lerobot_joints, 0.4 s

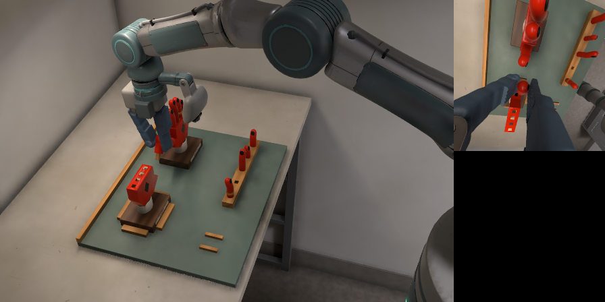R joints 8 68 47 -1 72 -102, 746 -103 146, -12 0 -99, -99 -8 12, 19. Torso joints 294. Camera 213 618 902, 35 -66 -66, -90 -44 -3
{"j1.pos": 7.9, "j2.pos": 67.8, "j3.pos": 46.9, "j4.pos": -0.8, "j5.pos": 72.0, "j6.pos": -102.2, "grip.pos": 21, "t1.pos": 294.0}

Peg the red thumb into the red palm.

{"j1.pos": 8.1, "j2.pos": 69.3, "j3.pos": 47.0, "j4.pos": 3.6, "j5.pos": 69.4, "j6.pos": -105.9, "grip.pos": 0, "t1.pos": 294.0}
